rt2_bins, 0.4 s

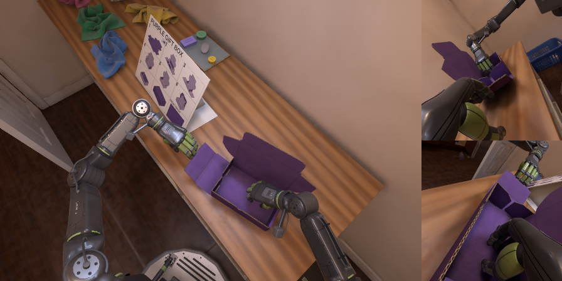R 492 -48 778, 1 0 -100, 3 100 0, 26, tips 15 26 124, 21 67 125, 4 68 125, -13 68 121, -27 70 109. L 490 286 814, 1 -39 -92, -1 92 -39, 62, tips 15 -13 125, 21 -88 126, 4 -91 125, -12 -91 121, -28 -93 108. Base. Camera 233 -17 1666, 38 25 -89, 56 -83 0

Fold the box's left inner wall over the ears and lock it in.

0 128 128 128 128 128 128 226 128 128 128 128 128 128 128 128 128 128 128 128 128 128 128 128 81 141 100 128 128 87 128 132 128 128 129 128 127 131 128 128 131 128 128 132 129 128 128 128
